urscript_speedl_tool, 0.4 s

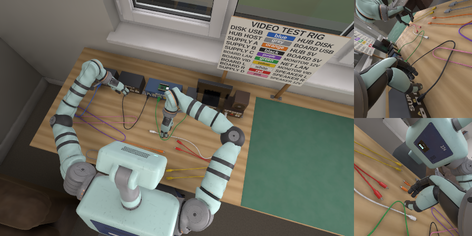R -55 929 308, 0 100 -1, -48 -1 -88, 18, tips 13 25 104, 20 55 105, 6 55 105. L -304 942 529, 2 100 5, -96 0 29, 20, tips 13 -23 105, 20 -56 105, 5 -56 106. Base. Camera 1792, -1 93 38, 100 1 0

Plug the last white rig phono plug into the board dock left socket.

speedl(in_tool([-0.177, 0.042, 0.075, 0.00, 0.00, 0.00]), a=5) # right
rq_move(191) # right
set_thumb([-0.001, -0.020, 0.004]) # right
set_index([0.001, 0.007, 0.003]) # right
set_middle([0.000, 0.006, 0.004]) # right
speedl(in_tool([0.000, 0.001, 0.001, 0.00, 0.00, 0.00]), a=5) # left
rq_move(189) # left
set_thumb([0.000, 0.000, 0.000]) # left
set_index([0.000, 0.000, 0.000]) # left
set_middle([0.000, 0.000, 0.000]) # left
set_base([0.000, 0.000, 0.000])
